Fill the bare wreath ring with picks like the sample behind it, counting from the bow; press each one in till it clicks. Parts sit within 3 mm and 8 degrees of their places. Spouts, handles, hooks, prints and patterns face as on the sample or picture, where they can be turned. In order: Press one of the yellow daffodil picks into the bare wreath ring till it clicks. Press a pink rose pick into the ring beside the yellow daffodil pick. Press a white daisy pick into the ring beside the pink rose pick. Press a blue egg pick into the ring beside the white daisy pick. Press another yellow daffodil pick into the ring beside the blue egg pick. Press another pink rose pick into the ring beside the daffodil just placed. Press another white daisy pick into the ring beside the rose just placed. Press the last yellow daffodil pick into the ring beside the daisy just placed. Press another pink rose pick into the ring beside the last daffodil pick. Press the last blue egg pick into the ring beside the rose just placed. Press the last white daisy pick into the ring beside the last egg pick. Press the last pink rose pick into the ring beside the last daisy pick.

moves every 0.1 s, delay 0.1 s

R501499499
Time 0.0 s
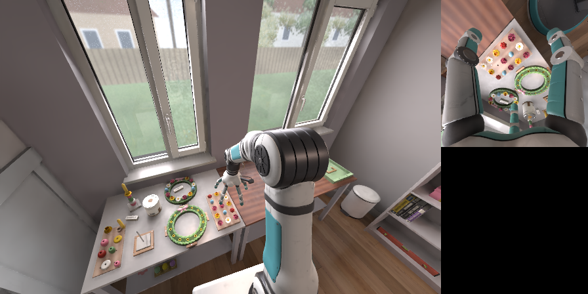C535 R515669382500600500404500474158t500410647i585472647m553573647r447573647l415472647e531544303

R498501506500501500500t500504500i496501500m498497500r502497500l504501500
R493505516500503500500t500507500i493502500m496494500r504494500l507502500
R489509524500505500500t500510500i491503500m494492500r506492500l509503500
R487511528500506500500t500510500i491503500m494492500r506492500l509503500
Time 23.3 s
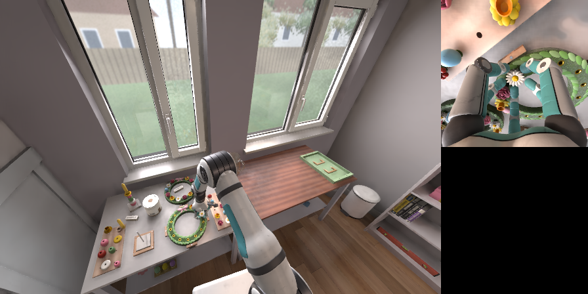C535 R470730387500600500408500461040t500472646i528492645m517523645r484522645l475492645e499583336

R503469503500503500500t500498501i500499501r498502501l497499501
R509471512500508500500i501499501m500501501r499502501l497499501
R515478520500513500500
R519487526500517500500
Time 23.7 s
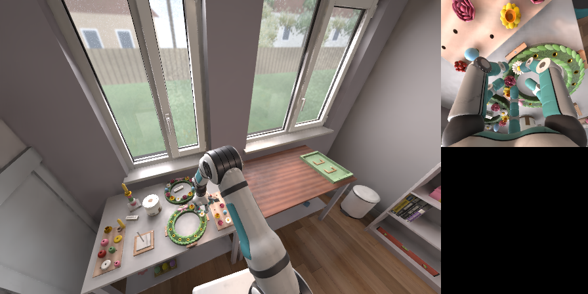C535 R473718392500600500404500472044t500470647i528491646m518524647r483524646l472491646e504576334

R521495528500519500500
R521500529500519500500
R520504528500519500500
R517513523500516500500
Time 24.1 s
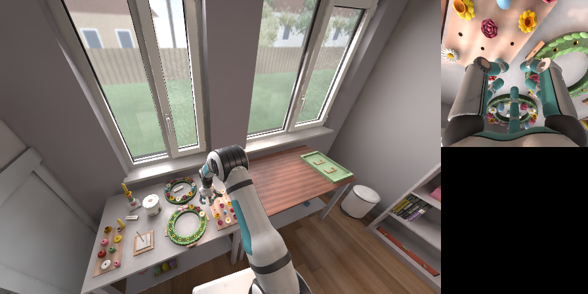C535 R482718405500600500400500501044t500470647i529491646m518524647r483524646l471491646e509581340

R513520517500512500500
R508524509
R503524502501502500500
R501518499
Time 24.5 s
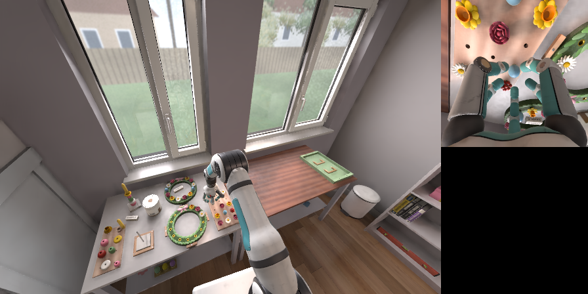C535 R486728409500600500401500512044t500470647i529491646m518524647r483524646l471490646e510590345

R500512499
hold
R501501499
R501499499
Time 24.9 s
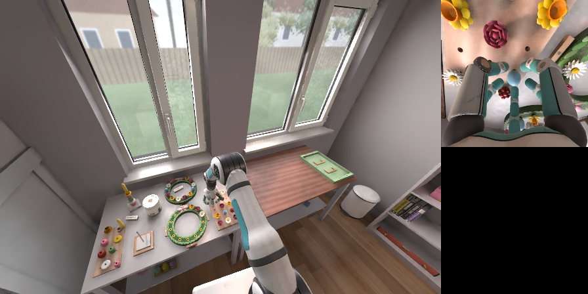C535 R485731409500600500401500512044t500470647i529491647m518524647r483524646l471490646e509592346

hold
Rt500502500i499500500m499498500r501499500l501501500
R501499500t500505500i495501500m497496500r503496500l504502500
R501500500t500505500m497496500
R501500500t500505500i495502500m497496500r503496500l504501500
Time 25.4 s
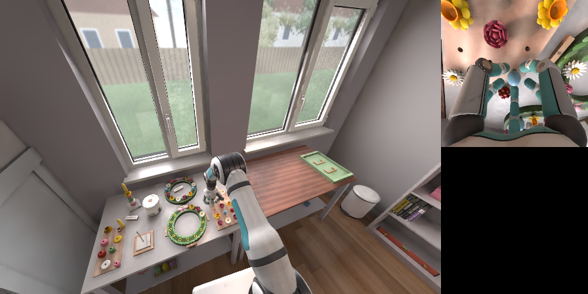C535 R485732409500600500401500512036t500474647i525491647m515521647r485521646l474492646e509592346

Rt500505500i495502500m497496500r503496500l504501500
Rt500505500i495502500m497496500r503496500l504501500
Rt500505500i495502500m497495500r503496500l504501500
Rt500505500i495502500m497495500r503496500l504501500
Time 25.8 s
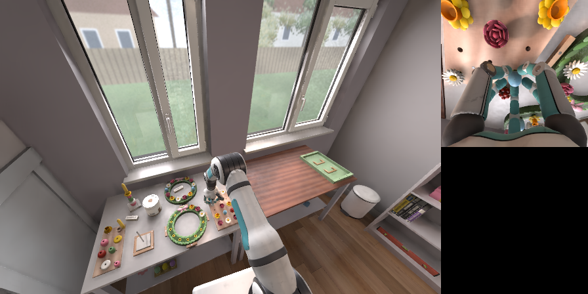C535 R485732409500600500401500512025t500480647i520494647m512517647r488517647l478493646e509593346

Rt500500499i495502500m499499500r503496500l504501500
Rt500500499i500500499r500500499l505501500
R501499500r500500499l505502500
R501493500i496501498m498497498r502497498l501501499
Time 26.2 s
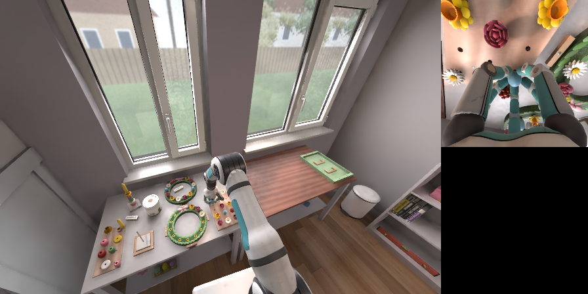C535 R485732410500600500401500512025t500480647i520494647m512517648r488516647l482494647e509592346

R501486499t500510496i483505493m491487492r510487493l512504493
R501477499t500518490i473509484m484478483r516478484l523508484
R500471496t500523485i467511476m480473477r520474477l530510477
R495469485500499500500t500522486l529510478
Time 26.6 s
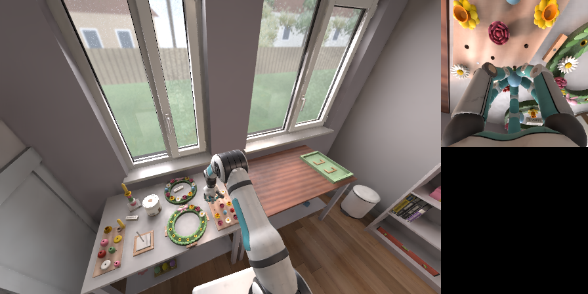C535 R485724409500600501401500512020t500482646i518494647m511515646r489514646l483494646e510588344

R490474471499498500500
R487484461500497500500
R485493456500497500500
R484498454
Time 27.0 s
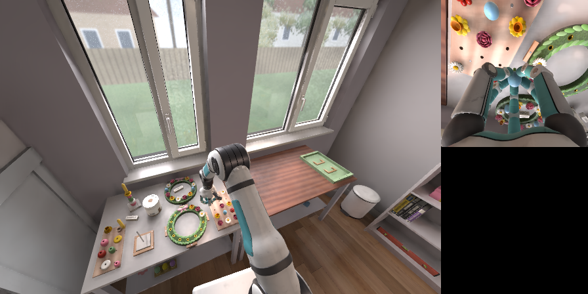C535 R479715394500600501400500508019t500482646i518495647m510515646r489514646l484495646e507574334

R484501455499498500500
R487507461
R490512470500498500500
R495514483i467509475l528509480
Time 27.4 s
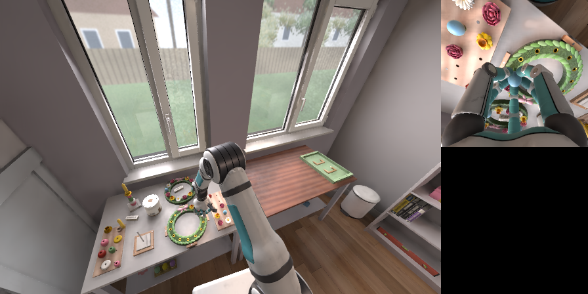C535 R473718377500600501400500506019t500482646i518495647m510515646r489514646l484495646e502571328

R499513493
R501508499
hold
R501499500500500501500
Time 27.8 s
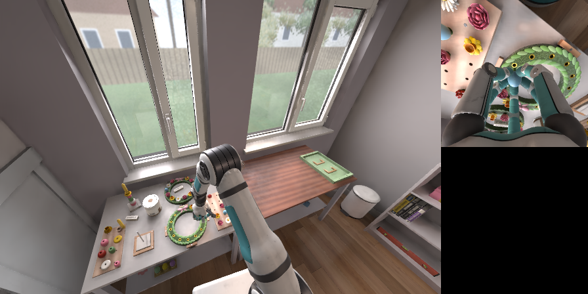C535 R473723375500600500400500505019t500482646i517495647m510515646r489513646l484494646e501573329

hold
hold
R501506499
R502513499
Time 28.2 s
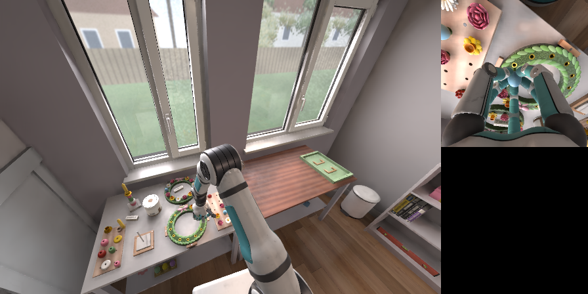C535 R473724375500600500400500505019t500482646i517495647m510515646r489513646l484494646e501574330

R502514499t500521487m481475479r521475478l527510480
R501511499
R501511499
R502514499
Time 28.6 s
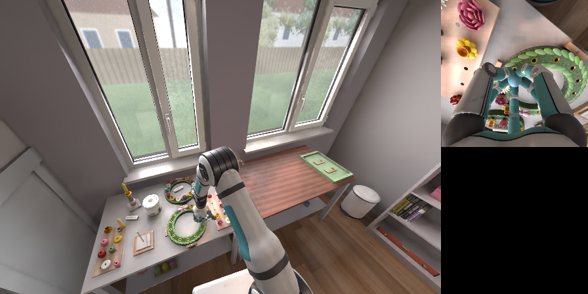C535 R473730375500600500400500505019t500482646i517495647m510515646r489514646l484495646e499578333

R502516499
R501517499i468510477m481474478r519475478l528509479
R501517499
R502517498
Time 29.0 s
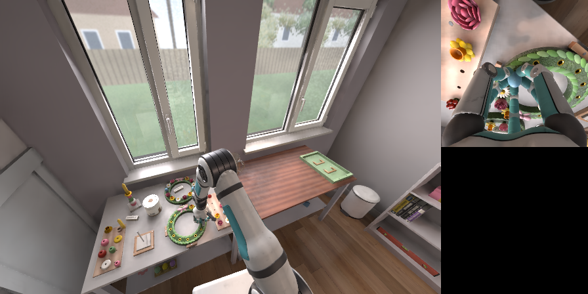C535 R472732377499600501400499505019t500482646i518494647m511514646r490513645l484494645e498580335

hold
hold
R503510497t500516490i475508483m485480484r515481485l522508486
R503504497t500506497i491503496m494493496r505493496l508503496
R503502497t500499500i500500501m501500500r501500500l501500500
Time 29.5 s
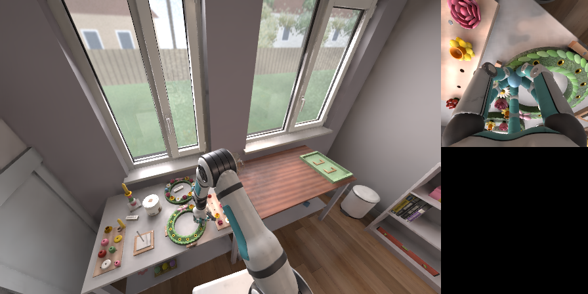C535 R472732377499600501400499505019t500482646i518494647m511514646r489513645l484494645e498580335

R503501497i501500500r500500499l500500499
R503500497t500499500m501500500r500500499
Ri500500499l500500499
R502499498t500497500i502499500m501501500r499501500l498499500
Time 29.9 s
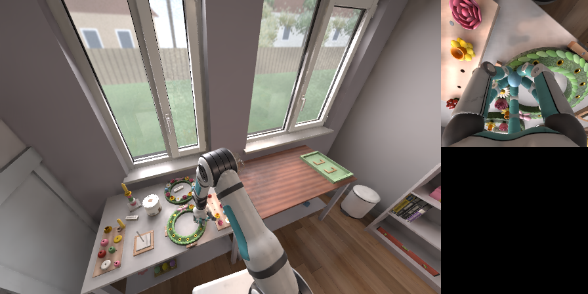C535 R473731376500600500400499505024t500480646i520494647m512516647r488515646l482494645e499579333

R502497498t500492500i508497499m505506499r496506500l493497500
R502492498t500492500i509497499m506509499r495509500l490496500
R501485499i506498499m504507500r495509500l493498501
R502476500i503499500m502503501r498504501
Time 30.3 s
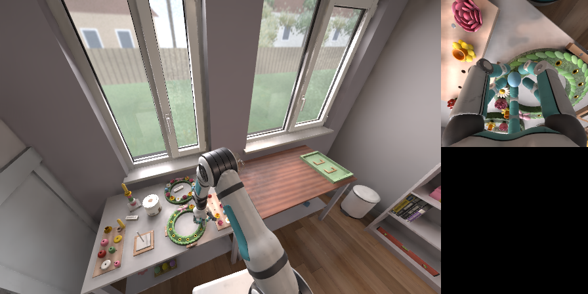C535 R473729375500600500400500505039t500472646i527492646m517522646r484522645l475491645e500577332

R505470502500502500500m500500501
R514473506500508500500
R524481509500514500500
R530490511500517500500r500499500
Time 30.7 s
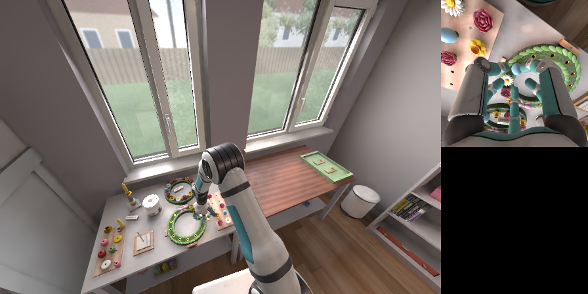C535 R477718377500600500401500513043t500471646i528491646m517524647r483524646l472491646e506569329

R531497512500518500500
R531503512500518500500
R530509511500516500500
R522518508500512500500
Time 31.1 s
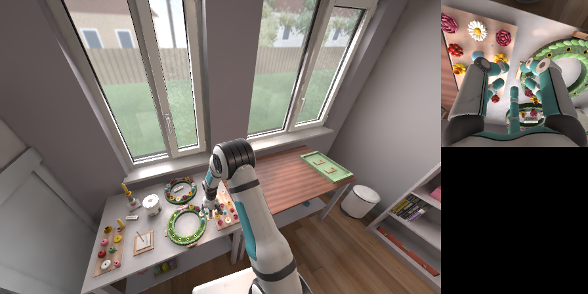C535 R490718382500600500408500539042t500471646i528491646m517523647r483524646l472491646e512570332

R514525504500508500500
R507527502
R502524500
R501517499
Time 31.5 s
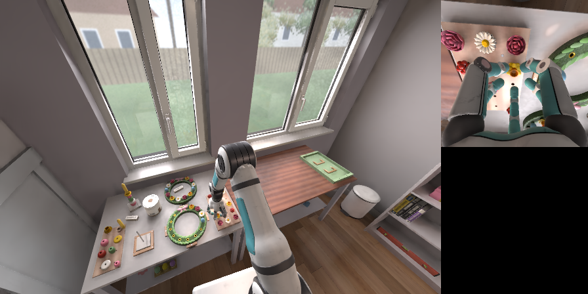C535 R495729384500600500412500548042t500471646i528491646m517523647r483523646l472491646e512578339

R501511499
R501505499
hold
hold
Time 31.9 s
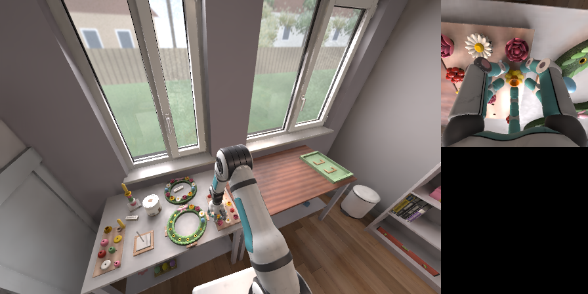C535 R495733384500600500412500548042t500471646i528491646m517523647r483523646l472491646e512580340

R501500500i499500500m498498499r501499500l501500500
R501501500t500504500i496501500m497496499r503497500l504501500
Rm497496500r503497500
Rt500504500i496501500m497497500r503496500l504502500
R501499499t500504500i496501500m497497500r503496500l504502500
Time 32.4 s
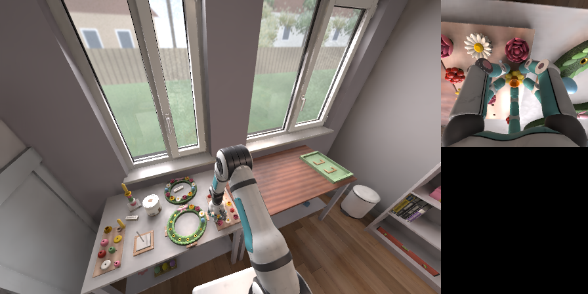C535 R495734384500600500412500548035t500474646i525492646m515520647r485521646l476492646e512580340

R501498499t500499500i498500500m500499500r503496500l504502500
R501493499t500504498i494502497m496494497r504495497l506502497
R501487499t500513494i482506490m489484490r511485490l517506490
R501479499t500521489i472509482m482476482r516477482l527509482
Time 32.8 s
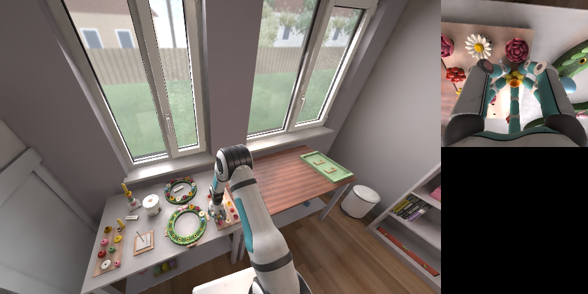C535 R495732384500600500412500548031t500475646i524492646m514519646r487519647l478493646e512578339

R499473498t500522487i470510480m481475479r517475480l529509480
R491471492i471509481m482475480
R482473484500499500500t500521488l528510481
R473482478i471508481
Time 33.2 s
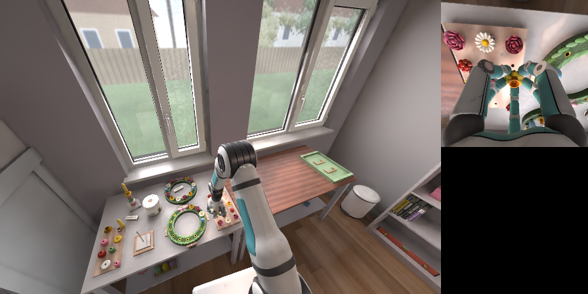C535 R492721382500600500412499548029t500477645i522494646m513518646r487518646l479492645e511569332

R468492473499499500500
R466498471499499500500
R467502472500499500500
R473507476500499500500
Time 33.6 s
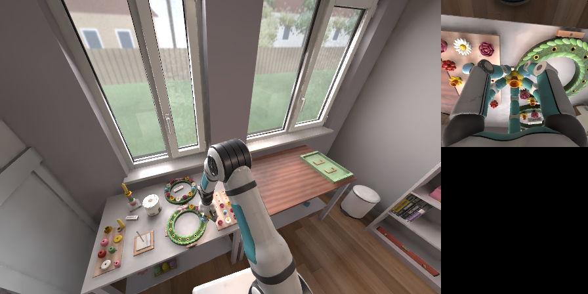C535 R478718370500600500412500547029t500477646i522494646m513518646r487518646l479492645e503567325

R480512481
R489514490500499501500
R497513496
R501507499
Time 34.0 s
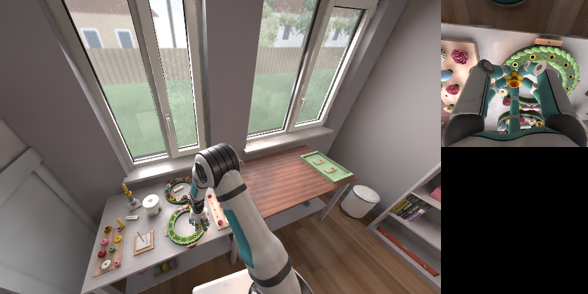C535 R470723364500600500411500545029t500477646i522494646m513518646r487518646l479492645e498571325

hold
hold
Ri471507481l528511481
R501500499
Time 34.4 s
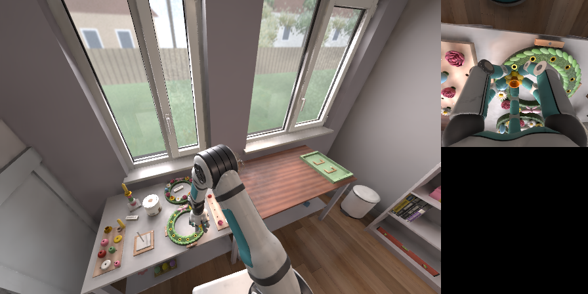C535 R470724364500600500411500545029t500477646i522493646m513518646r487518646l479493645e498571326

R501506500
R501513501
R501514500
R500512500
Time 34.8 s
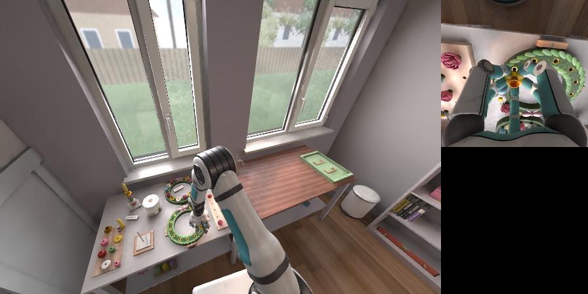C535 R470729364500600500411500545029t500477646i522493646m513518646r488518646l479493645e496574328

R501512499
R501514499
R501516499
R501517499i471509481l528510481
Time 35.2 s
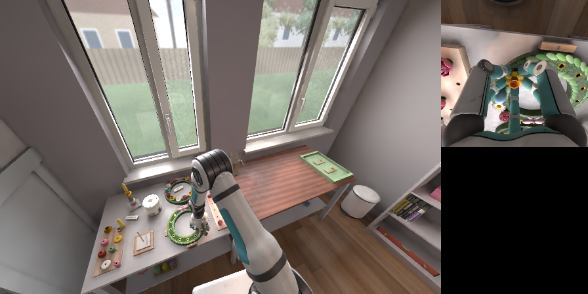C535 R470734365500600500411500545028t500477646i522493645m513518645r488518645l479493645e494578330

R501517499
hold
hold
R502510499t500511495i484505492m490487492r509487492l515506492
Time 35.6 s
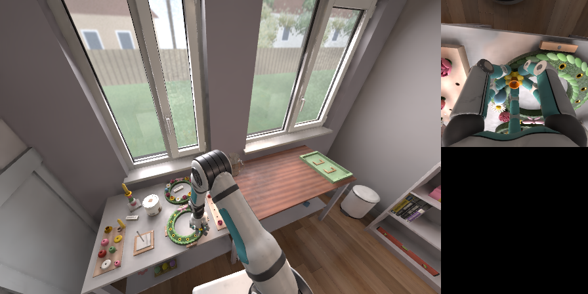C535 R469734365500600501411500545028t500476645i522493645m513517645r488518645l479492645e494579331

R502504499t500501500i499500500m500499500r500499500l501500500
R501502499t500499500i500500501m500499500r500500501l500500501
R501501499i500500499m500500499r500500499l500500499
R502500499t500500499i500500499m500500499r500500499l500500499
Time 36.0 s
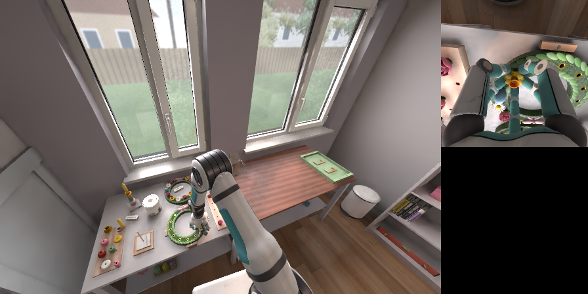C535 R470733364500600500411500545032t500474646i524492646m514519646r487519646l477491646e495578330

R502499499t500499499i500500499m500501499r500501499l500500499
Rt500497500i502500500m501502500r499502500l498500500
R501497499l498499500
R501491499t500499500r499501500
R501484499
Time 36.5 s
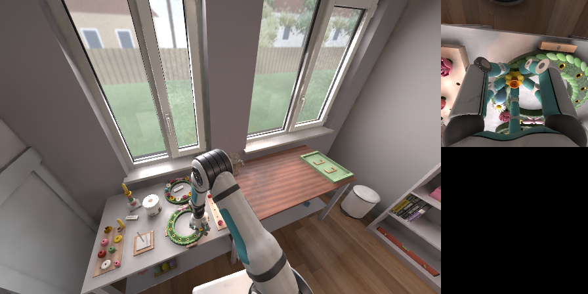C535 R470733364500600500411500545037t500472645i526492645m515521645r486521645l475491645e495577329

R502475500500499500500t500500501i501499501m502503501r498502501l498500501
R506469501500497500500t500499501i502499501r497503501l497500501
R520470506500492500500t500498501i502499501m502503501l497500501
R534476510500487500500r498502501
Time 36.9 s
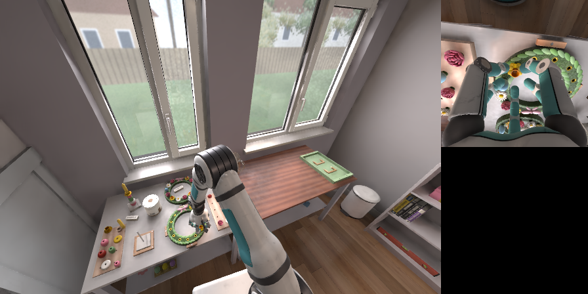C535 R472722365500600501409500542041t500471646i527492646m517523646r484523646l473491646e501568325

R543485513500484500500i501499500
R546493514500483500500
R547498514500483500500
R548499514500483499500
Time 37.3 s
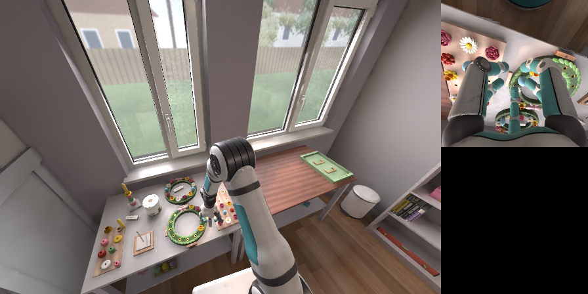C535 R491716371499600500402499519044t500470646i529491646m517524646r482524647l472491646e513564327

R548500514500483499500
R548500514500483500500
R547502514500483500500
R545506514501484499500
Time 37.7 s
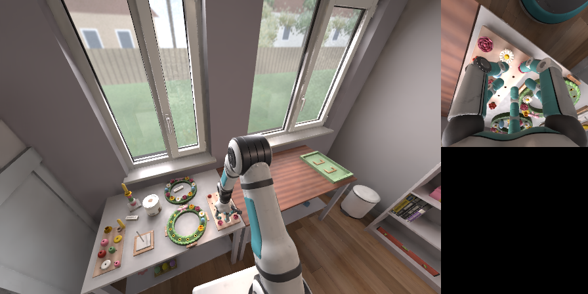C535 R511717377499600500400499493044t500470646i529491646m517524646r482524647l472491646e525564331

R536516511501486499500
R524524507500489500500
R512526502500494500500
R504524500
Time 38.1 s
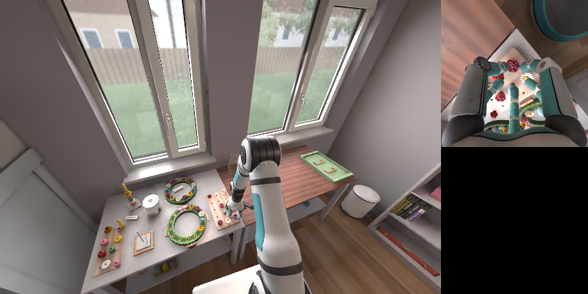C535 R525725381499600499403499474044t500470646i529491646m517524646r482524647l472491646e530571338

R500518499
R500512499
hold
hold
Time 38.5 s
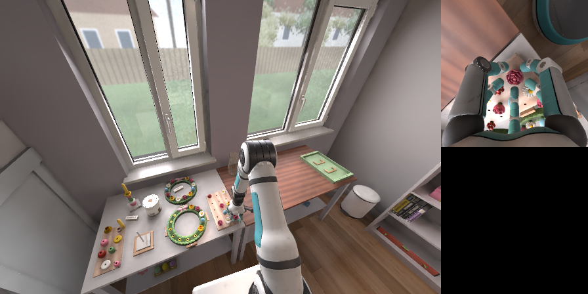C535 R525732381500600500403500474044t500470646i529491646m518524646r482524647l472491646e530576342

hold
hold
R500501500t500501500i499500500m499499500r501498500l501501500
Rt500505500i496501500m497497500r503496500l504502500
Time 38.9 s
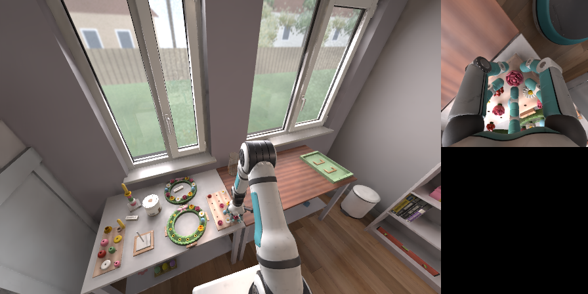C535 R525732381500600500403500474043t500470646i529491646m517524646r483524647l472491646e530576342

Rm497496500r503496500
R501500499t500505500i496501500r503496500l504501500
Rt500505500i496502500m498496500r503496500l504501500
R501498499t500505500i496502500m498496500r503496500l504501500
